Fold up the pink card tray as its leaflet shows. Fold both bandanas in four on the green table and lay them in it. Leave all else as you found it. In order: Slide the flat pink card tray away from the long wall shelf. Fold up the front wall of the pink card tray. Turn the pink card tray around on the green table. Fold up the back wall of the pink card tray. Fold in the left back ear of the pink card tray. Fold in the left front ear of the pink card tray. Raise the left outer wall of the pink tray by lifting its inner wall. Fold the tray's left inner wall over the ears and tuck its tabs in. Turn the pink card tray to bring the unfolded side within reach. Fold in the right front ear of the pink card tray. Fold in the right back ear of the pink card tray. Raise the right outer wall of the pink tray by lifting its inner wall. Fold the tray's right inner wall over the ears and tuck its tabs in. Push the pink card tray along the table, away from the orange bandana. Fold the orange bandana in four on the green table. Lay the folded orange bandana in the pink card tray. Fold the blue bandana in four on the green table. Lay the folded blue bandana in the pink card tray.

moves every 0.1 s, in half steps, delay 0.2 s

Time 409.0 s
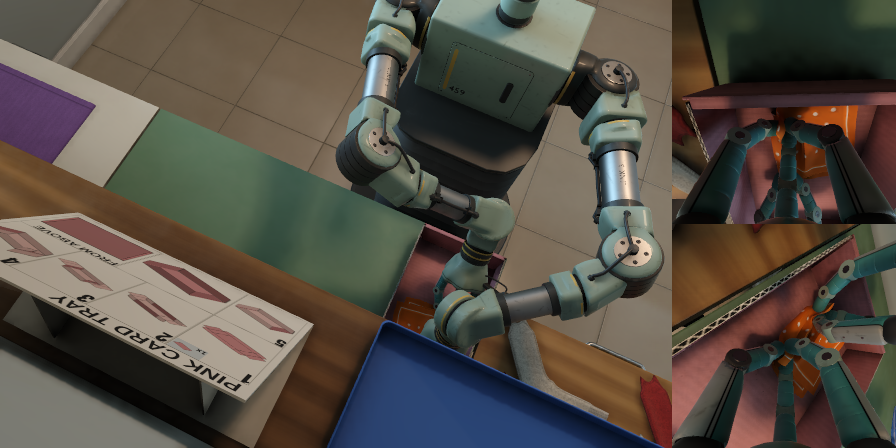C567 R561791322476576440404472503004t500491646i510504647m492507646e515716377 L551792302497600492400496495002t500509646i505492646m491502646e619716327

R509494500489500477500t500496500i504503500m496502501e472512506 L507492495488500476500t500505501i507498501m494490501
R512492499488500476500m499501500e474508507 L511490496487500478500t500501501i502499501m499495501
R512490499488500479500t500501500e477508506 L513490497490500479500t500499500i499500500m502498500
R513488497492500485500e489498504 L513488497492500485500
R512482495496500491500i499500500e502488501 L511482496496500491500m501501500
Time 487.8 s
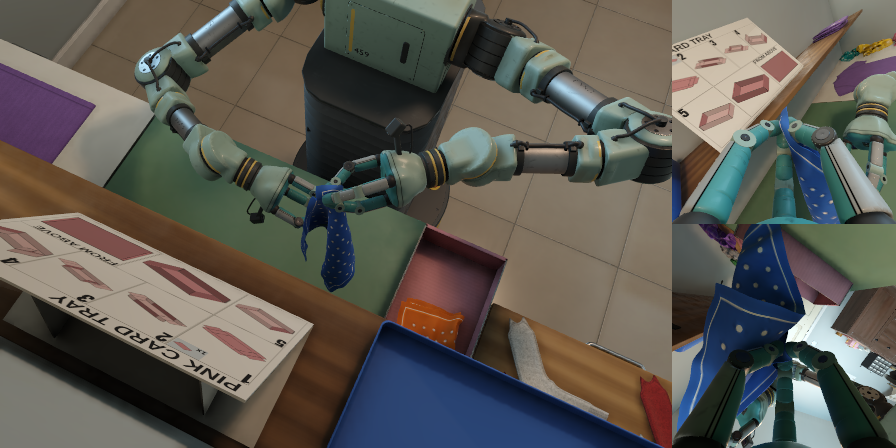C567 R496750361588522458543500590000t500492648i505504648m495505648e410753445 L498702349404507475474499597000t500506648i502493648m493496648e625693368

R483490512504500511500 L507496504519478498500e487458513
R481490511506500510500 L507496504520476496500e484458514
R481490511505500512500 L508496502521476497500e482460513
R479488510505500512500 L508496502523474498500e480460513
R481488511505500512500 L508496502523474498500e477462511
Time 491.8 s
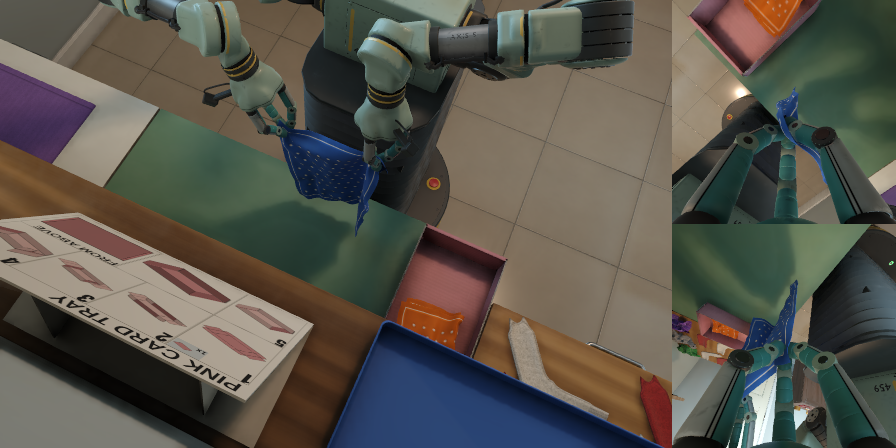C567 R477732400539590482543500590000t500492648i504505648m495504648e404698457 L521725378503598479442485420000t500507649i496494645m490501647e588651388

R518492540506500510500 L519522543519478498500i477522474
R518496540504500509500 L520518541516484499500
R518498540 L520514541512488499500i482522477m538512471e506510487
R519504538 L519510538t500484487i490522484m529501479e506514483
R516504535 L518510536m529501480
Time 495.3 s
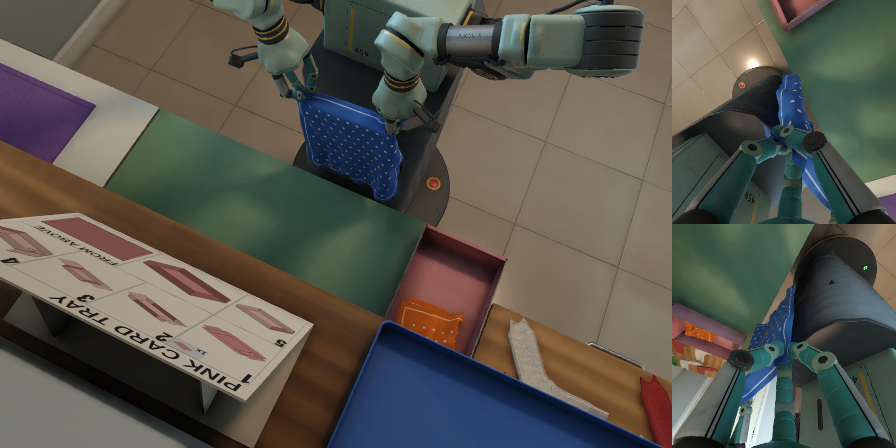C567 R485734421531594485543500590000t500492648i504505648m495504648e405692459 L530735400506600497457500410013t500490641i481493637m494514642e591653385

hold
hold
hold
hold
hold
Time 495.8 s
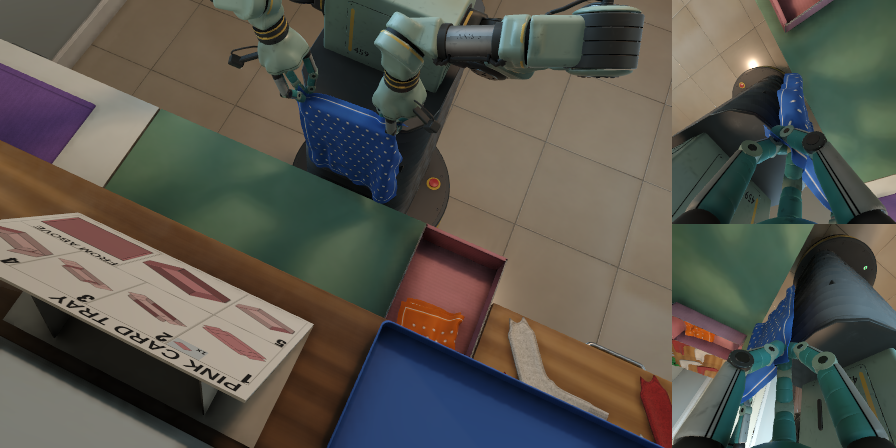C567 R485734421531594485543500590000t500492648i504505648m495504648e405692459 L530735400506600497457500410013t500490641i481493637m494514642e591653385

R502508501 L502506501500510500500
R502518501 L502516501503520499500
R502524501 L503524499503528499500
R502524501502500501500 L503526499503530499500
R501524503 L503526499502530501500
R503526504e496510498 L504524502502530501500
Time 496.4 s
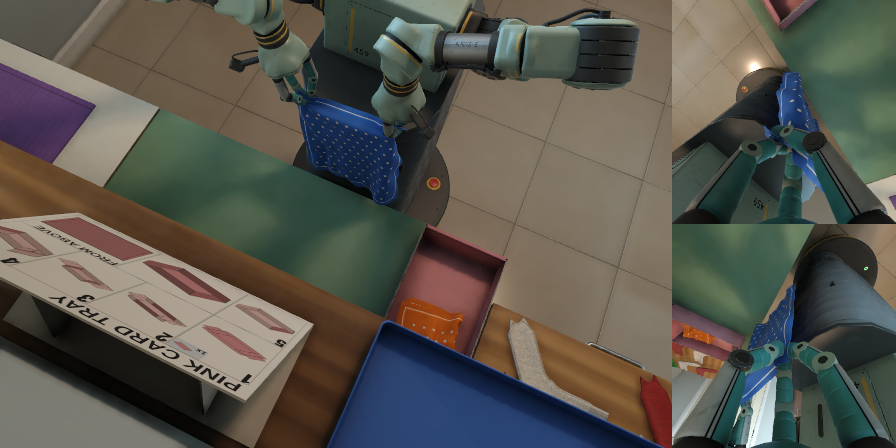C567 R485738421531594485543500590000t500492648i504505648m495504648e405694459 L530738399507600497446501416013t500491641i481493637m494514642e590656382

R503526504 L504524502503530499500
R502526501 L502524501501530498500e488524476
R502524501 L503526499501530498500e488524476
R502524501 L503526499503530499500e489526477
R501524503 L503524499503530499500e491528473
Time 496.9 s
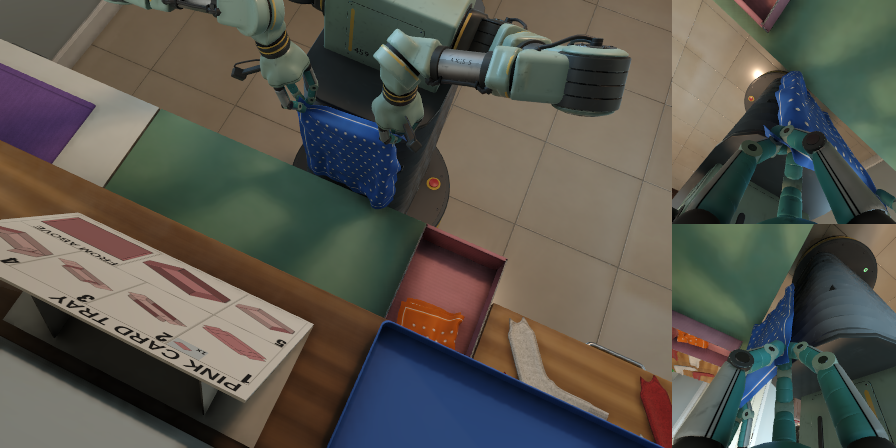C567 R485744421531594486543499590000t500492648i504505648m495504648e404696458 L531744399507600497428503431013t500491641i481493637m494514642e588662376

R501526503 L502524501502528501500
R502524501 L502524501502528501500
R502524501 L502524501502528501500
R502516501 L502516501501520498500
hold
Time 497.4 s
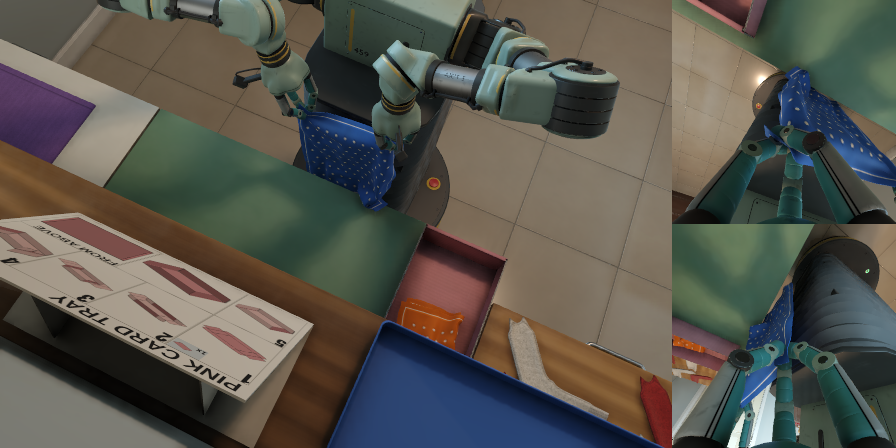C567 R485750421531594486543499590000t500492648i504505648m495504648e403700457 L531750399506600497414504449013t500491641i481493637m494514642e586667371

L502498501500502500500
hold
hold
hold
hold
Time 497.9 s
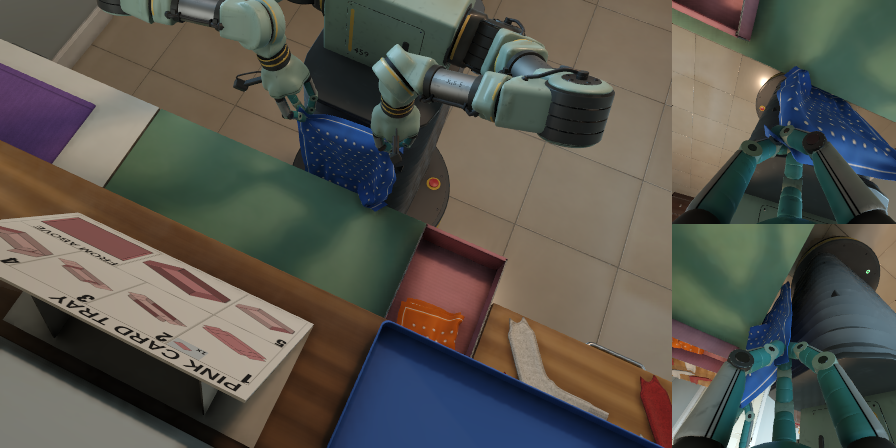C567 R485752421531594486543499590000t500492648i504505648m495504648e403701456 L531752399506600497411504455013t500491641i481493637m494514642e585670368

hold
R502498501
hold
hold
R502498501
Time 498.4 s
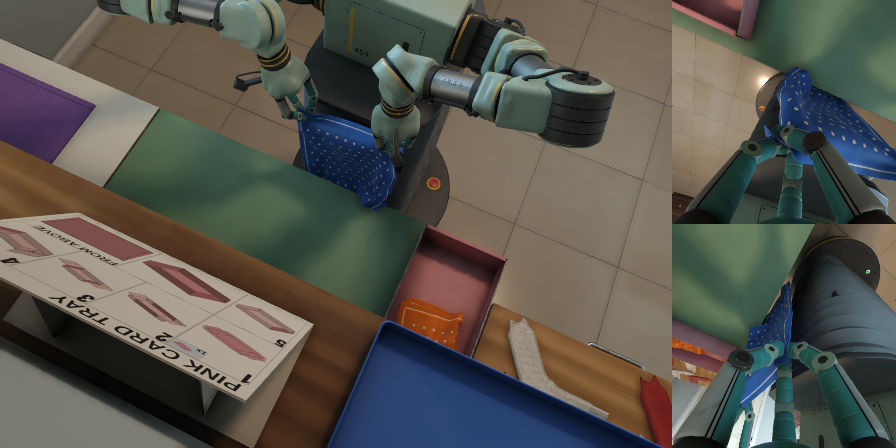C567 R485752421531594486543499590000t500492648i504505648m495504648e403701456 L531752399506600497411505455013t500491641i481493637m494514642e585670368

L502500501
R498506495 L501510498
R496518491497500501500 L499520493
R492526485 L496528487
R491528482 L491528482
R490526479 L489526477
R489526477 L488526474
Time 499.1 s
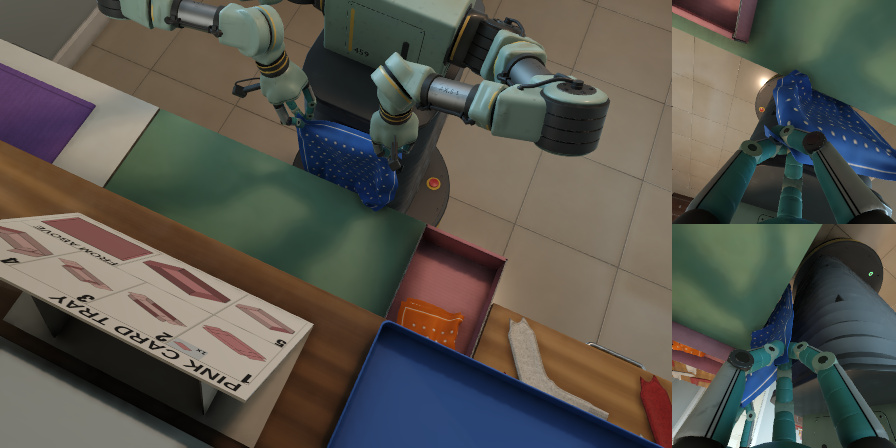C567 R484756419531594485543500590000t500492648i504505648m495504648e402703456 L530756397507600497411505455013t500491641i481493637m494514642e584672367

R488526471 L489526472
R487524469 L487526469
R485524468 L485524468
R484524465 L484524465
R482524464 L484524465
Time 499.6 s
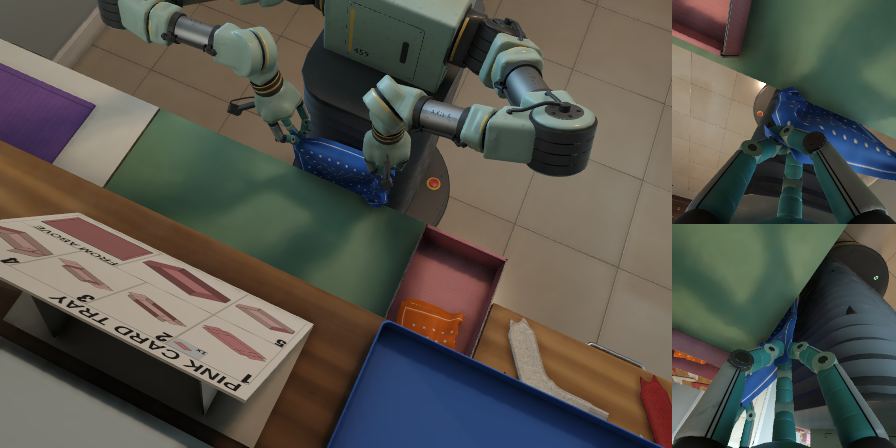C567 R481762412531594485543500590000t500492648i504505648m495504648e402708455 L527762390507600497411505455013t500491641i481493637m494514642e582679362

R483524462 L483524462
R481524462 L481522462
R482524460 L480522459
R480522459 L480522459
R481522457 L480524459
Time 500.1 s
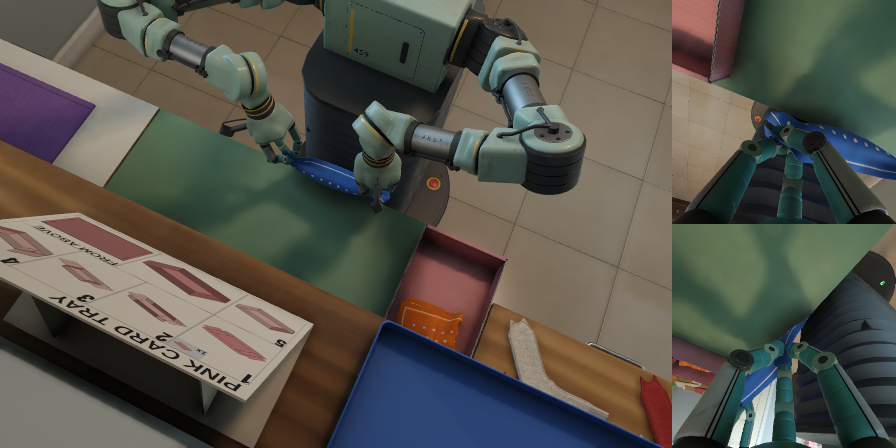C567 R476769402531594485543500590000t500492648i504505648m495504648e402713453 L522769380507600498411505455013t500491641i481493637m494514642e581687358

R480522459 L480524459
R480522459e504508487 L481522457
R479522458 L481522457
R479522456 L479522456497502501500
R479522456 L479524458
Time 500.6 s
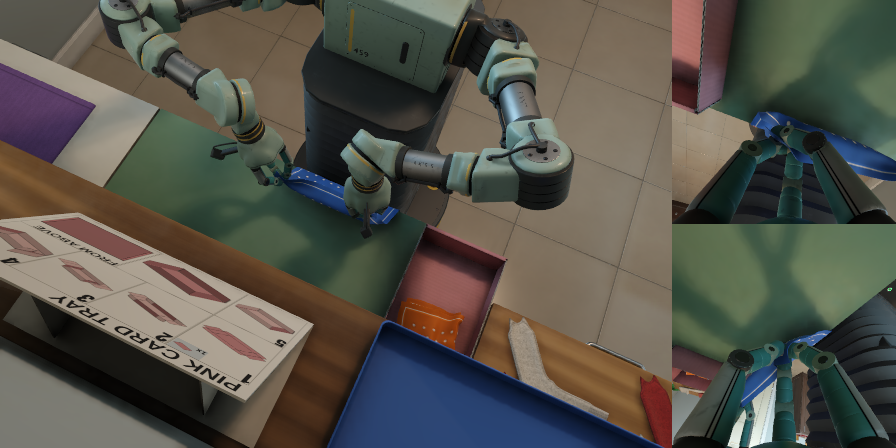C567 R472774393531594485543500590000t500492648i504505648m495504648e403716450 L518774371507600498411505455013t500491641i481493637m494514642e579693356

R481522457 L479522458e486524493
R479520456 L480518459
R479518458 L480516459
R480514459 L479514456
R480512459 L479514456
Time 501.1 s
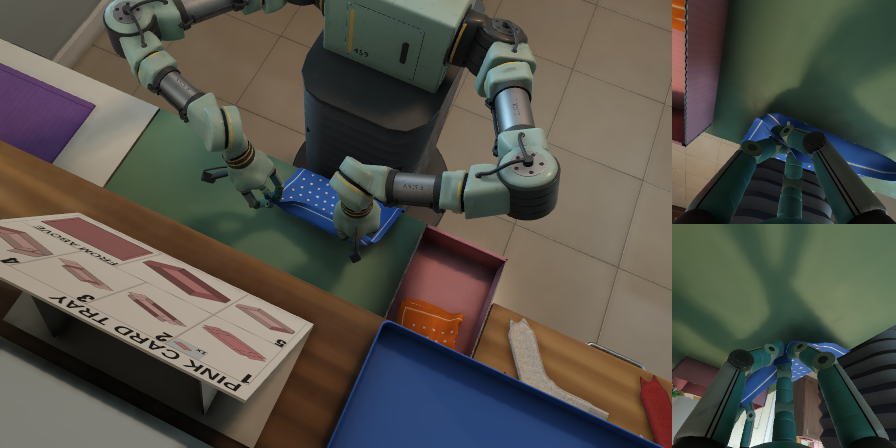C567 R467779383531594485543500590000t500492648i504505648m495504648e404719446 L513779361507600497411504455013t500491641i481493637m494514642e576698354

R481510457 L479510458
R481510457 L480510459
R480508459 L480508459
R481508462 L482508460
R483506462 L483506462
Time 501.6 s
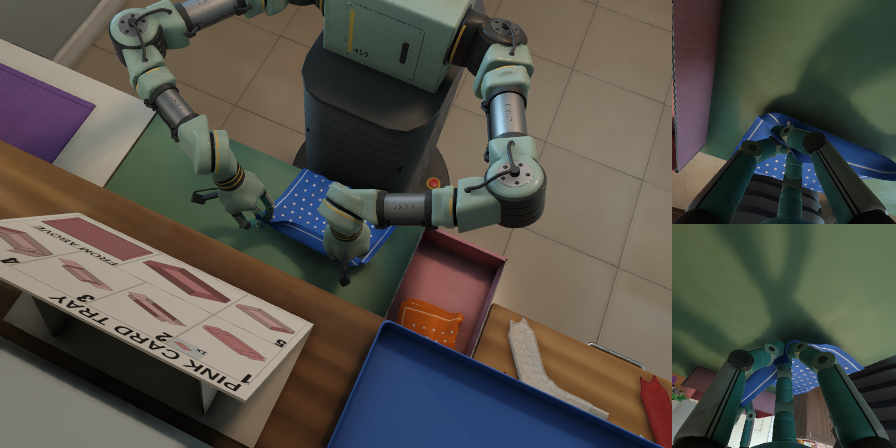C567 R462783372531594485543500590000t500492648i504505648m495504648e407721442 L508783351507600497411504455013t500491641i481493637m494514642e573704353

R483504462 L482504464
R484500465 L483502467
R483500467 L483500467
R484498470 L487498469
R488498471 L488498471
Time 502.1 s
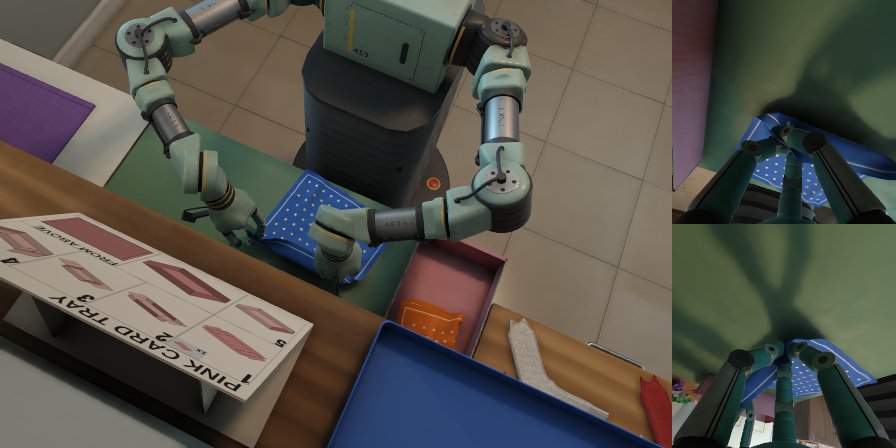C567 R458784364531594485543500590000t500492648i504505648m495504648e410722437 L504784342507600497411504455013t500491641i481493637m494514642e568708352

R491498482 L492498480
R497498492
hold
hold
hold
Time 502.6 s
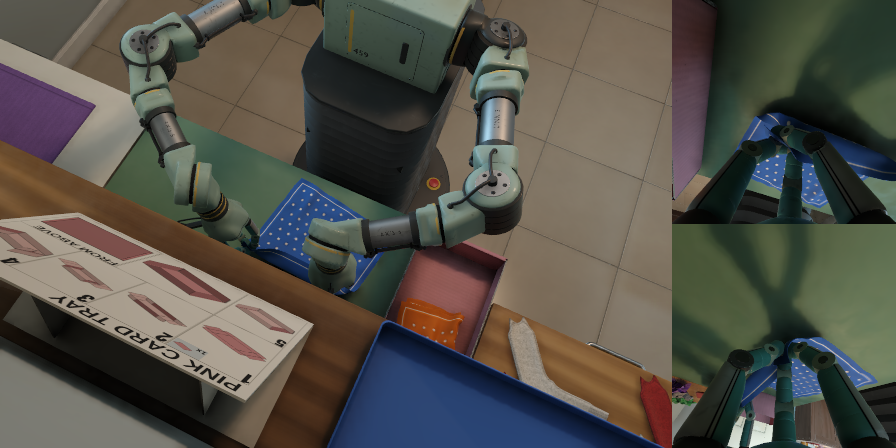C567 R455785359531594485543500590000t500492648i504505648m495504648e413722433 L502785336506600497411504455013t500491641i481493637m494514642e566710353

R506486510 L504488504499502502500
R512474517497504501500 L508478506499504502500
R518462527496506500500 L513468509496506503500
R522458531495508502500 L516464513496508503500e517476502
R526458538495510502500 L520464519494508504500
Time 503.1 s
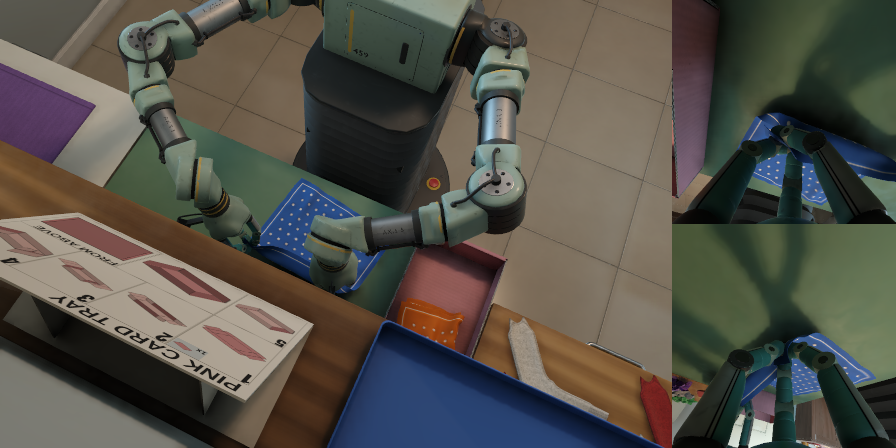C567 R456782360530594484544501590000t500492648i504505648m495504648e412721434 L502783337506600496410503457013t500491641i481493637m494514642e567709353

R529460539494510504500 L522466522494510504500
R531466545494510504500 L527468527494510504500
R533470546493510505500 L529470530493510505500
R532476547493510505500 L530478533492510507500
R533482546493510505500 L530484533490510506500
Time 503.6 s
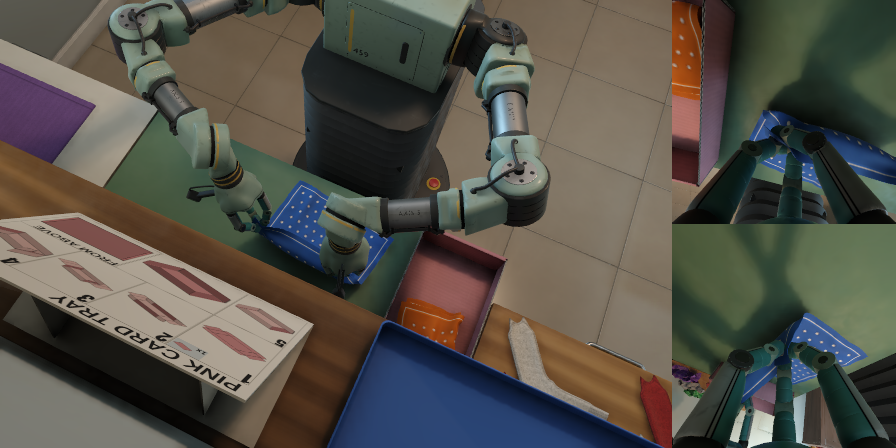C567 R462774369527594477551507586000t500492648i504505648m495504648e408716440 L507775341502600491407499463013t500491641i481493637m494514642e573703353

R532488543493508505500 L529490535490510506500
R530492542493506505500 L528492534491506504500
R529500541493504505500 L528498534493504505500
R528504538493502505500e498498504 L527502536493502505500
R527510536493500505500e500500500 L528508534493500505500
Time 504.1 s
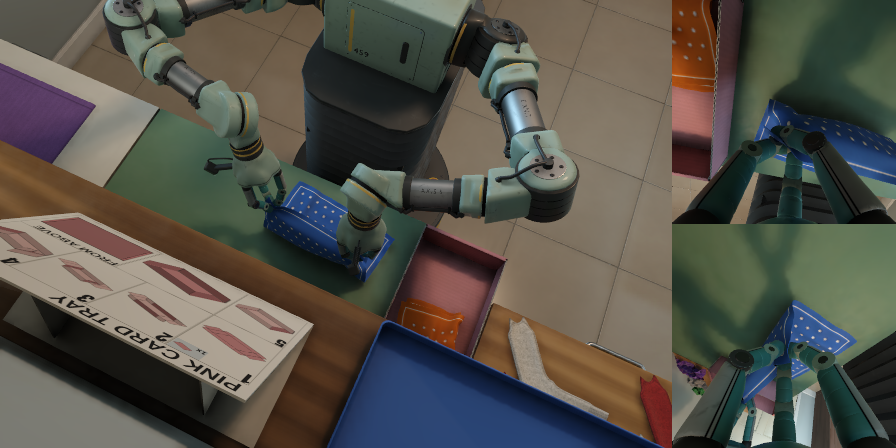C567 R469771378521593470556514582000t500492648i504505648m495503648e406713444 L513773349497599483405492470013t500491641i481493637m494514642e583700354

R524510532494500504500 L525510530493500505500
R520510528494500504500 L522510527496500504500
R515510523 L518508522496500504500
R510506516496500503500 L510504516
hold
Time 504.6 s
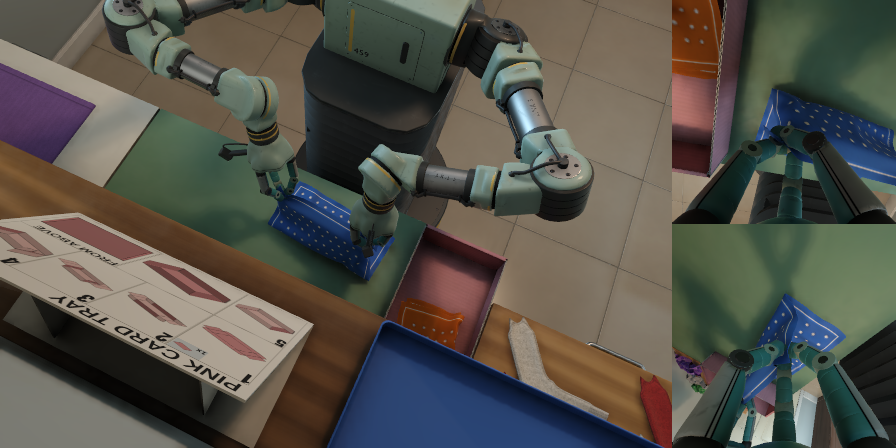C567 R474773385517592464556521580000t500492648i504505648m495503648e406713445 L518775355493597478405486471013t500490641i481493637m494514642e589700354

hold
L502498501
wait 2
R507506508499498502500 L507506508497498501500
R513514515499496502500 L513514518493496501500
R518524522498496504500 L519522525491496504500
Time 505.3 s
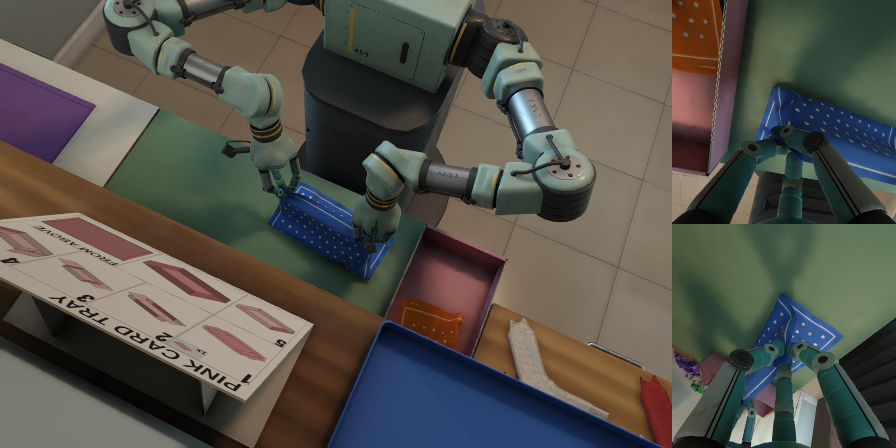C567 R475774387517592463556522580000t500492648i504505648m495503648e406714445 L519775356492597477405485471013t500490641i481493636m494514642e590700354

R520528523497498505500 L521526529490498506500
R522534527496500507500 L523532530490500506500
R523538530496500509500 L525536530490500506500
R523540530494500508500e515520474 L523538530493500505500
R521540529495502506500e515522474 L521538529493500505500
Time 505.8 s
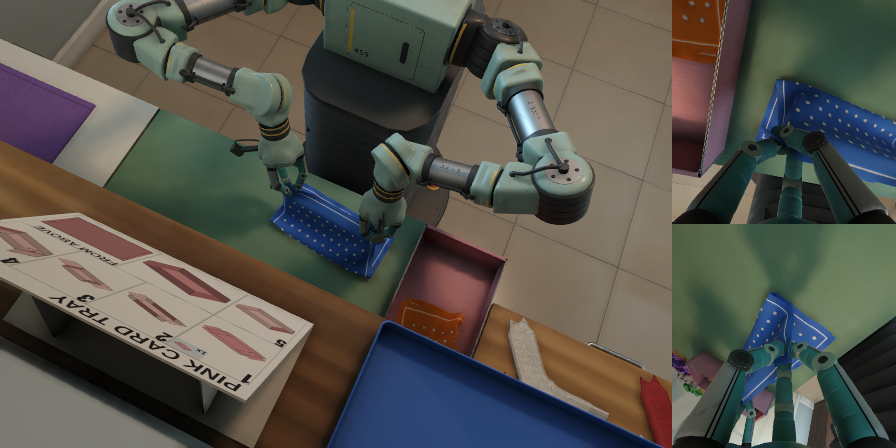C567 R478780391514592462553525581000t500492648i504505648m495503648e407717442 L523781361490595471407481470014t500490641i481493636m494514642e591702353

R517536524e512524481 L517534524
R513532518498500504500e508524484 L513528520496502503500
R509526513499500502500e508522488 L511524514497500501500
R508520511e504518493 L508518511497500501500
R504516509 L505516507
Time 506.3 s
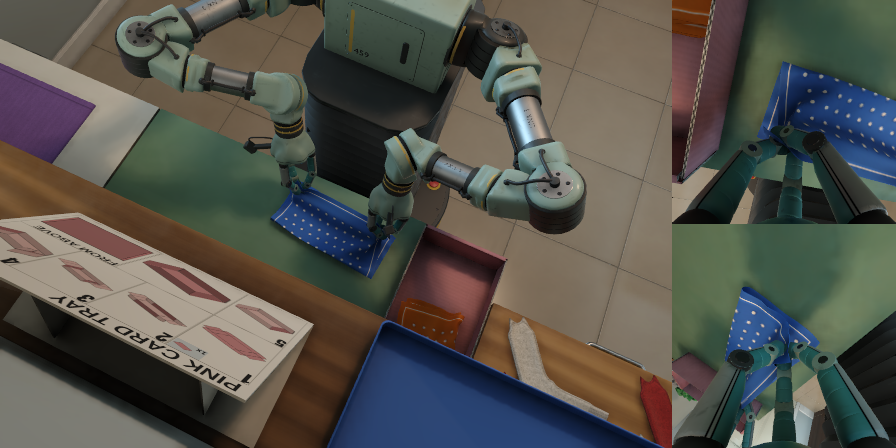C567 R482789396510591459553530580000t500492648i504505648m495503648e410722437 L527789366486593466407476471014t500490641i481493636m494514642e590709352

R503514508 L505514507
R503506504
L501500503
hold
hold
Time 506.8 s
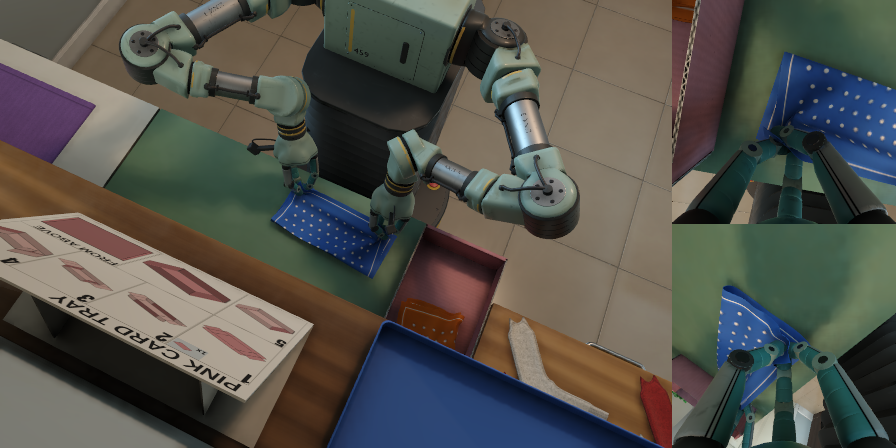C567 R483793398510591459553530580000t500492648i504505648m495503648e411725436 L528793368486593465407475472014t500490641i481493636m494514642e589712351

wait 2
R499494502497500501500 L497484496502500501500
R498492499 L491470491
R496488498 L486460484505500498500
R496488496 L481460479507500495500
R495486493 L476462472510500494500
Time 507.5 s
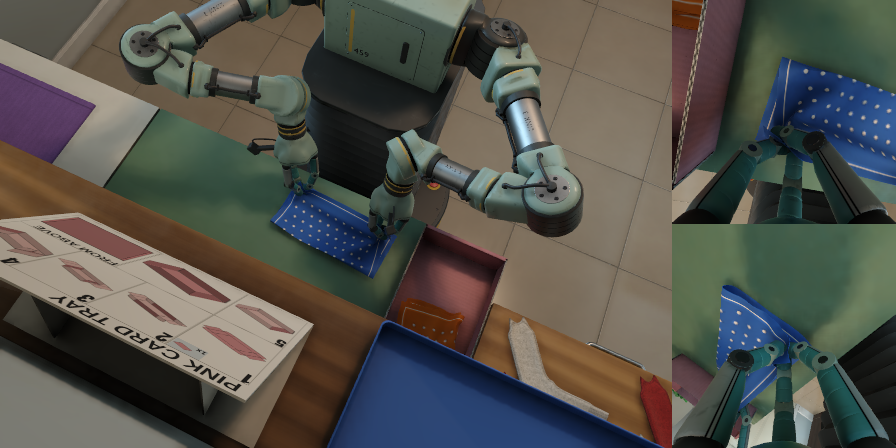C567 R483792397510590458552531579000t500492648i504505648m495503648e411724436 L527790366486593467407476471014t500490641i481493636m494514642e590709352

R495486493503500499500 L473468469513500493500
R493488492504500497500 L474480467513500493500
R493494492504500497500 L475494470511500492500
R495498493503500499500 L481504475510500494500
R496500496 L486510479
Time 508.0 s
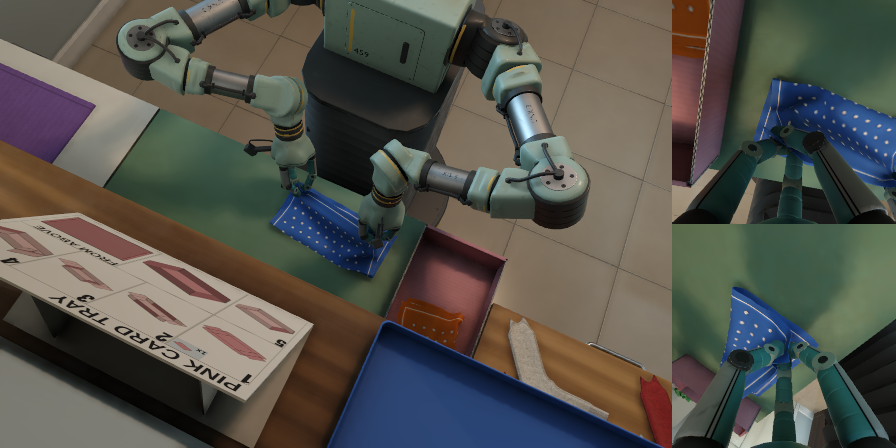C567 R482790395511591460553529580000t500492648i504505648m495503648e410723437 L522784360491596474406483470014t500490641i481493636m494514642e590705353

R496500498 L493514487504500497500
R498502499 L495516493
L499512497
hold
L502500501
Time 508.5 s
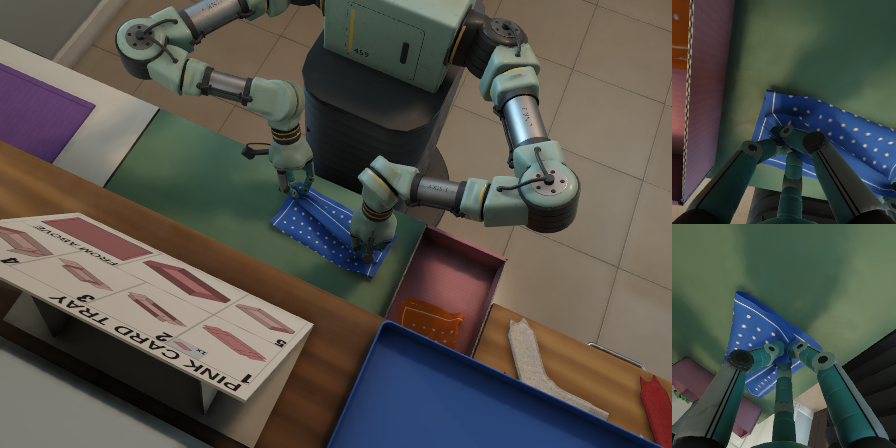C567 R481791394511591460553528580000t500492648i504505648m495503648e409723438 L519788356494597478406487469014t500490641i481493636m494514642e587707352

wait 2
R504498506 L507500508496500503500
R505500512500502500500 L514504516493500505500
R508502515 L521508524489500508500
R510504516497502501500 L524510528488500510500
R509504513496500503500 L522512527487500509500
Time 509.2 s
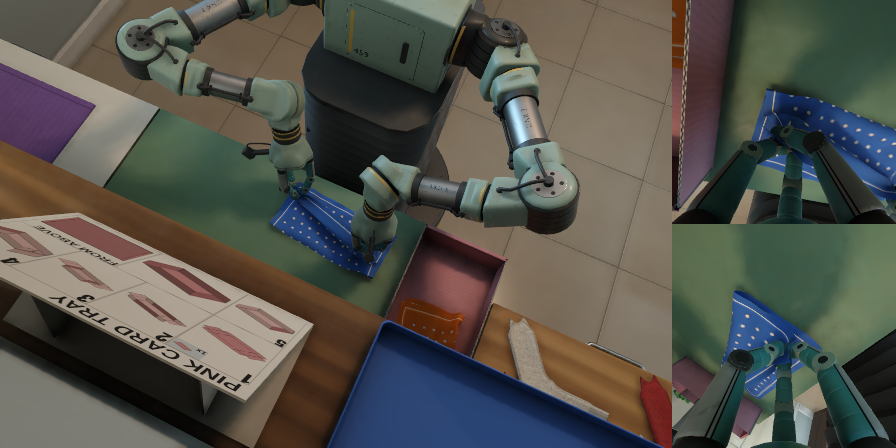C567 R481791394511591460553528580000t500492648i504505648m495503648e409723438 L520789357493597476406485469014t500490641i481493636m494514642e588708352

R509506513 L521514526489500508500
R508506511 L516512521490500506500
R506504510 L512510517493500505500
R504502506 L507506513
R502502505 L504504509496500503500
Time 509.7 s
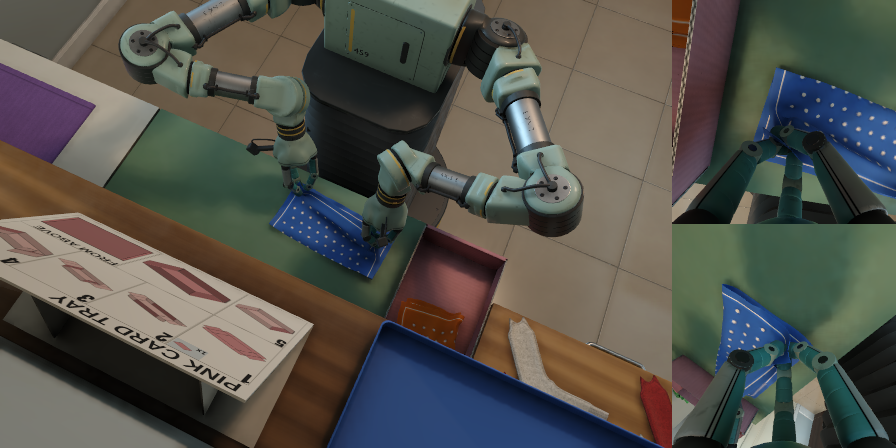C567 R483792397510591459553530579000t500492648i504505648m495503648e411725436 L524792362486594468407477471014t500490641i481493636m494514642e590711351

L504502506
hold
R501498503
hold
hold
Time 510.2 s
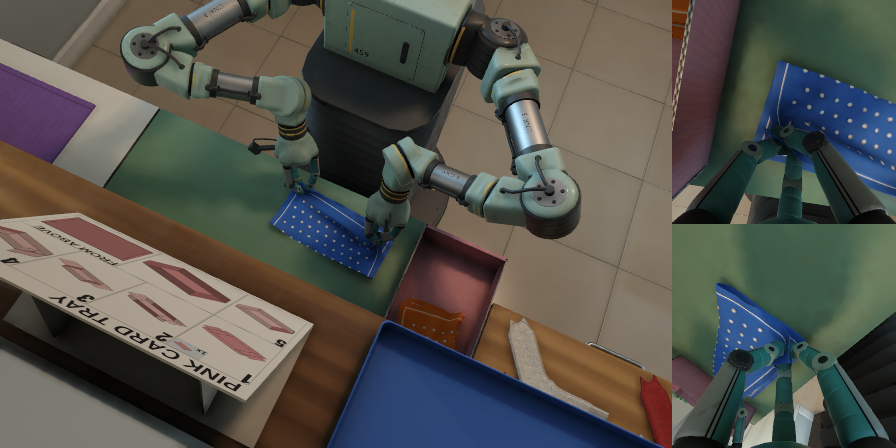C567 R483793398510591459553530579000t500492648i504505648m495503648e411726436 L525793364485592465408474472014t500490641i481493636m494514642e590713351

hold
hold
R500498504
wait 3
R499496502501500503500 L501496503i492520486m529502479
R499494502t500520486i477484480m524486479 L501494503501500498500t500496494i500516493m522498486
R502494501503502504500t500502495i497496494m505497493 L503494504t500513501i517505504m504489498
R502494501504502504500t500489498i512504499m490506498 L503494504504500497500t500524506i533496510m490480504
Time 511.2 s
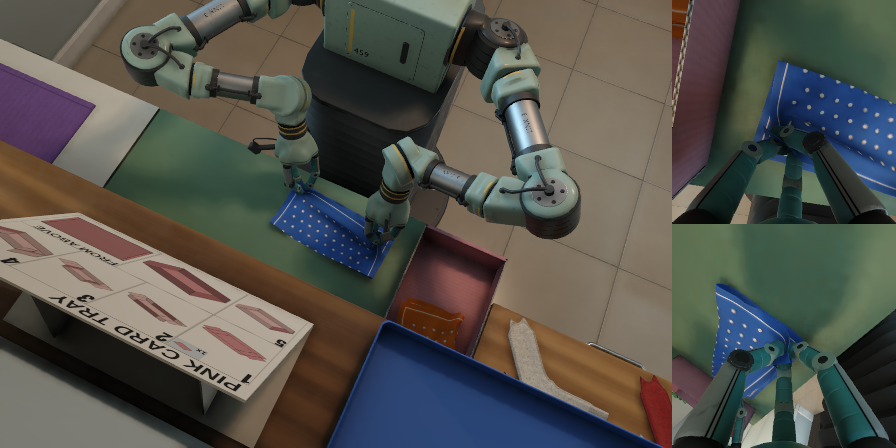C567 R483793398509591459553530579000t500492648i504505648m495503648e411726436 L525793364485593465408474472014t500490641i480493636m494514642e590713351

R502494501505502503500t500488499i514507500m487508499e510482489 L503494504504500497500t500531507i537493511m487475505
R504492502508502502500t500487500i516508501m486508500e506484487 L503494504504500497500t500529506i538492511m489475504e499490502
R504494502509502500500t500494501i508504501m492504501 L504496506504500497500t500521502i529495506m494483501
R504494502509500500500t500499500i502501500m498501500 L504496506504500497500t500519504i502503501m505498499
R503498504507500499500 L502500505504500497500t500541503i480512492m520511492
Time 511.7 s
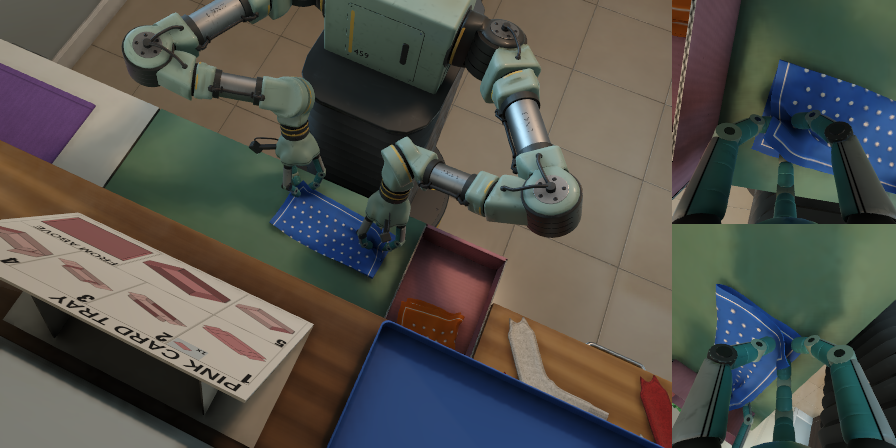C567 R484792398507593463553528580025t500479646i518510646m483510646e413723434 L526792364487594468407477471026t500522647i516489646m481491646e590711351

R501498503 Lt500513501i455524479m541525480
Rm501500500 Lt500483490i455525473m543526474
Lt500496495i512491504m487492504
R501498503 Lt500501497m487485503
Lt500503502
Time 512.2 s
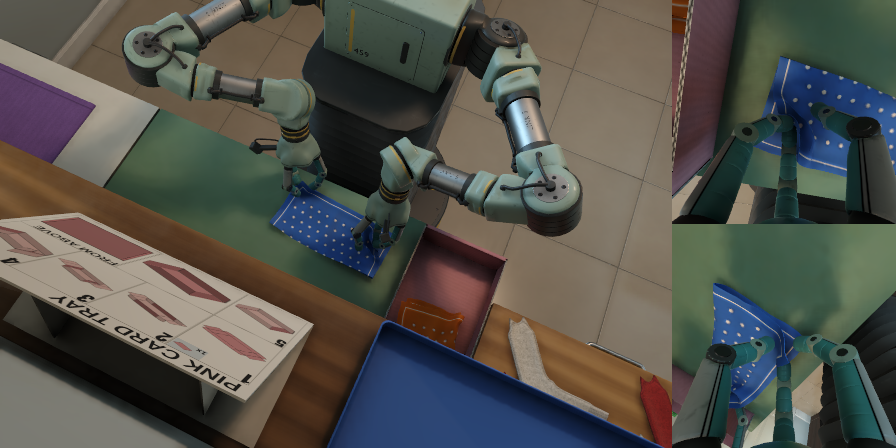C567 R484792398507594467554524581026t500479646i518510646m482510646e413722433 L526792365488594469407479471020t500535647i505509643m496507644e590710351

Lt500489501
hold
Lt500487500
Lt500491499i499501500m502501500
Lt500489496i486508494m514508494
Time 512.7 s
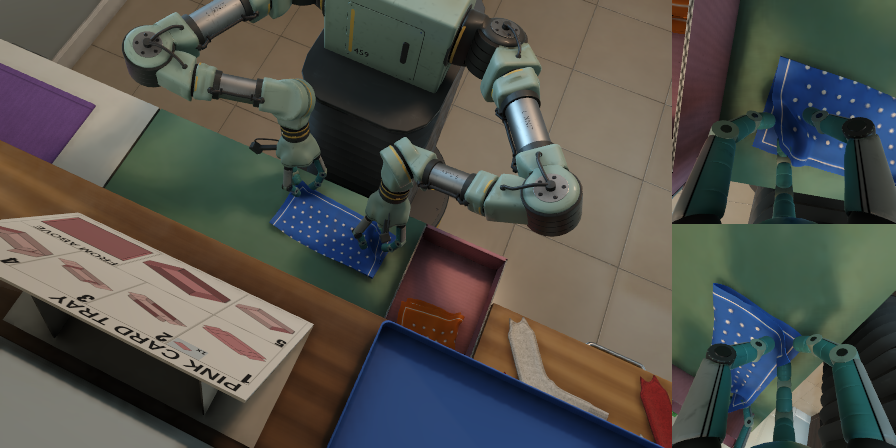C567 R484792398507594467554524581025t500479646i518510646m482510646e413722433 L526792365488594469407479471032t500532647i517490646m483490646e590710351

Lt500482491i474515485m526515485
Lt500479489i471517480m529516480
Lt500486493i481511487m519511487
Lt500495499i488505494m514504493
Lt500500501i493502498m509501497
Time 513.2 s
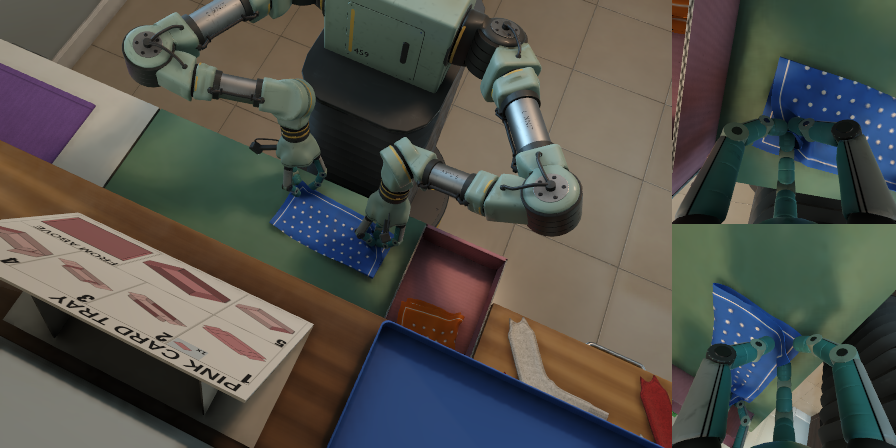C567 R484792398507594467554524581025t500479646i518510646m482510646e413722433 L526792365488594469407479471001t500514641i505499640m494501641e590710351

Lt500502502i498499500m505499499
Lt500503502i499498501m503498500
Lt500504502i501498502m502498501
Lt500504502i501497502m501497501
Li501498502m500498501
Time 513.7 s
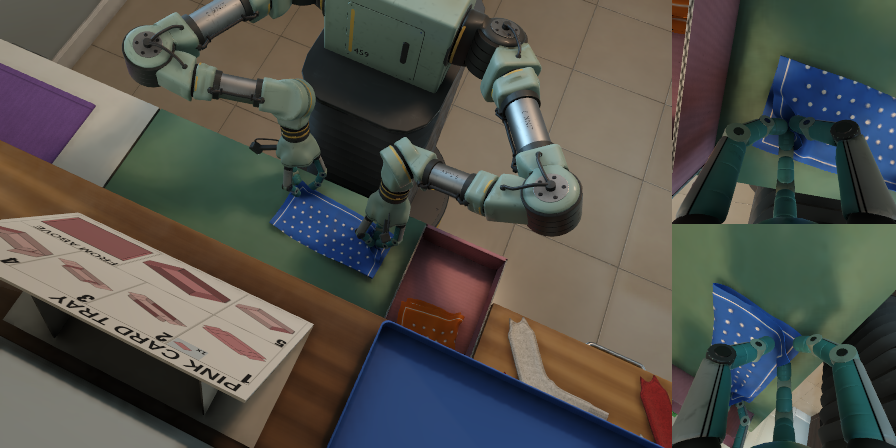C567 R484792398507594467554524581025t500479646i518510646m482510646e413722433 L526792365488594469407479471003t500516644i506499643m494499643e590710351

Lt500502502i511492503m489492502
hold
hold
hold
hold
hold
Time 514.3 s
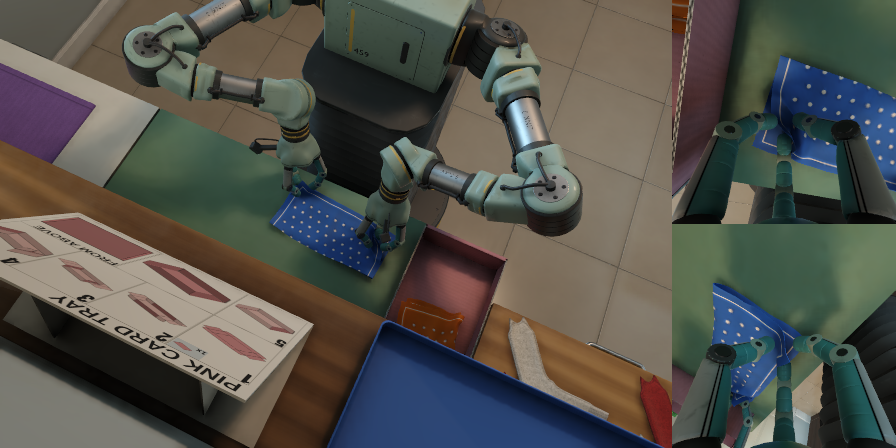C567 R484792398507594467554524581025t500479646i518510646m482510646e413722433 L526792365488594469407479471023t500520646i517490647m483491646e590710351

R502500505505500498500 L504496506503500499500
R504500506513502497500 L509496509506500496500
R506500510516502495500 L512496513510500494500
R509498513516502495500 L513498513512500490500
R508498515517500493500 L517498515514500489500
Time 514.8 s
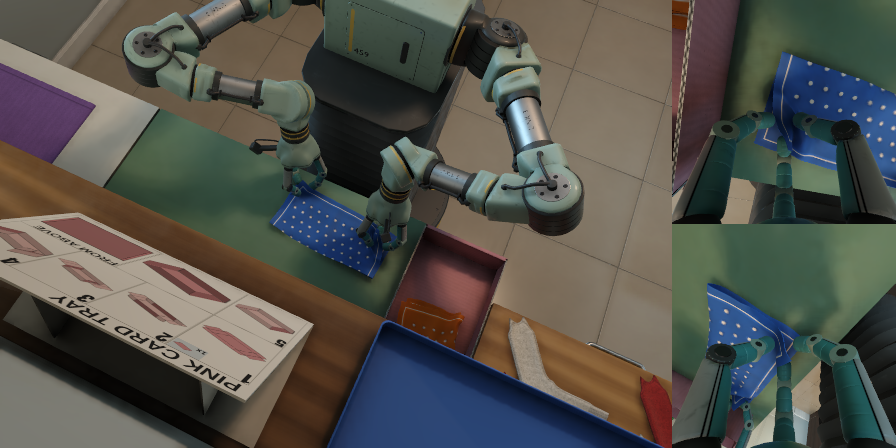C567 R484793399508595471554520581025t500479646i518510646m482510646e413722433 L527792366489595472406481470025t500520647i518490647m482490646e590710352

R510498516518500491500 L520498519517500488500
R509498518518500487500 L521498520517500488500
R511498519518500487500 L521498521517500488500
R510496521517500488500 L521498524517500488500
R511492519514500489500 L521496526516500490500
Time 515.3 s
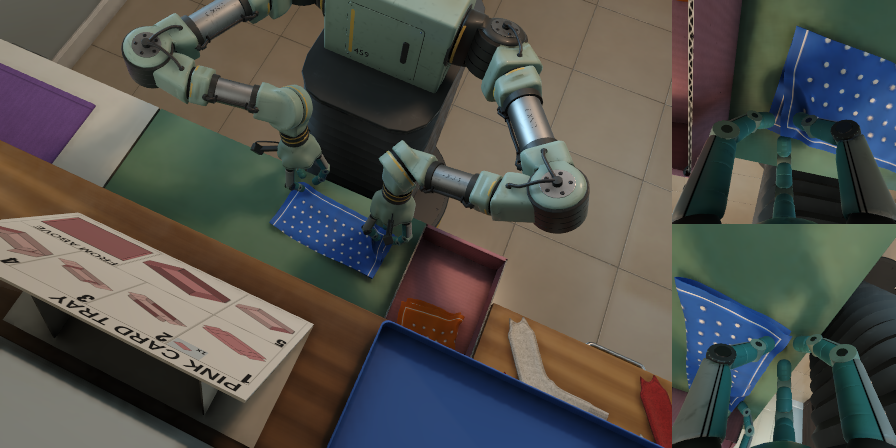C567 R486793403515598485556505583025t500479646i518510646m482510646e413724433 L531792370497599483405492469025t500520647i518490647m482490646e591708352

R507488517511500492500 L519490525513500491500
R506482514510500494500 L517482524510500494500
R505470512507500495500 L512470521507500495500
R503456508506500496500 L509458518504500496500
R502446505e498462504 L503446513
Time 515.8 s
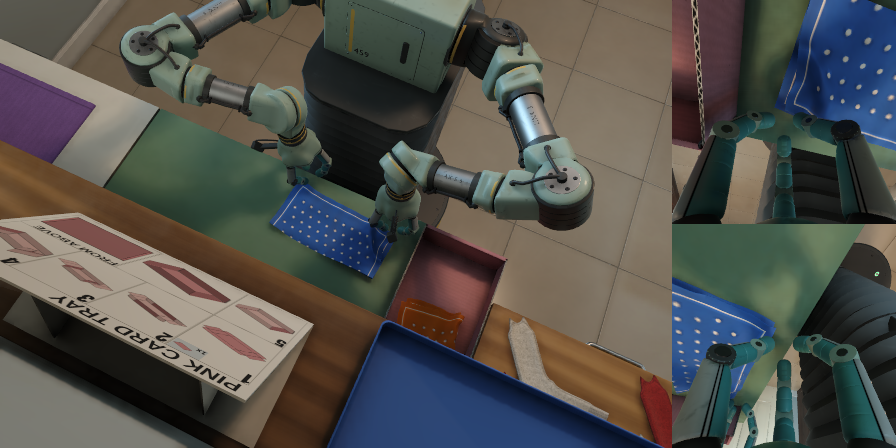C567 R488791407521598495556492583025t500479646i518510646m482510646e411725435 L535791375504600494405502469025t500520647i518490647m482490646e592706353

R501438503e501456503 L500438509
R501434503e503454504 L496434507
R501436503e499462506 L496436507
R501456503e500474504 L497454505
Re502488501
